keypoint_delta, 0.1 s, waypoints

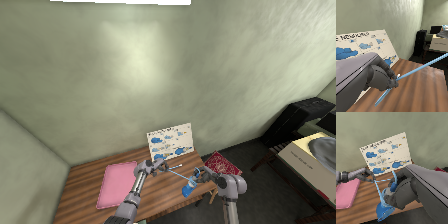R 166 731 260, -72 68 -13, 11 30 95, 25, tips 18 29 124, 22 67 126, 5 70 126, -12 43 56, -28 40 51. L -8 868 373, 57 82 -11, -37 13 -92, 0, tips 17 -37 126, 21 -54 126, 5 -49 126, -12 -43 56, -28 -40 51. Base. Head 6 40. Camera 1028, 0 64 77, 100 0 0

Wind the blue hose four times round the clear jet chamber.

R507457531501461456479459426t501534485i498479493m500479491r500500500l501499502 L511467502537471508537465507t499482494i499508497m500506497r500501500l500501501 B500500500 E499500
